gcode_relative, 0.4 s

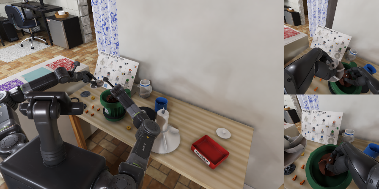R 672 159 183, 9 58 -81, 99 -14 0, 12, tips 15 28 124, 15 65 126, 6 44 71, -10 40 63, -21 39 57. L 641 263 289, 36 -65 -67, -87 -49 0, 11, tips 15 -29 124, 15 -66 125, 7 -45 62, -10 -43 56, -22 -42 51. Base. Camera -158 -365 928, 74 28 -61, 37 -93 2

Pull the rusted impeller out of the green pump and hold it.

T1 G91 G1 X-1.8 Y-8.3 Z47.7 A0.2 B-0.1 C-1.0 S0.0
T1 M100 (thumb) 0.5 5.7 -1.6
T1 M100 (index) 0.9 -5.3 -1.9
T1 M100 (middle) 0.1 0.2 -3.9
T1 M100 (ring) 0.2 1.0 -4.1
T1 M100 (little) -0.3 1.1 -2.4
T2 G91 G1 X0.0 Y-0.8 Z-0.5 A0.0 B0.0 C0.0 S0.0
